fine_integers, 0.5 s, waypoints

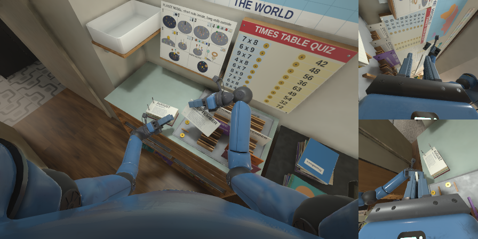R 535 -20 260, 15 84 -51, 77 -43 -47, 8. L 516 90 153, 37 -83 42, -51 20 84, 32. Base. Camera 99 6 821, 52 4 -85, 8 -100 0
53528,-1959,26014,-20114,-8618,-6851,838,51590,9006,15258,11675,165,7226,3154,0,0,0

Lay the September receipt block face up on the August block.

54710,585,27812,-19068,-7007,-6326,38,50173,3307,20937,9516,-3238,7464,3154,8,-8,-2
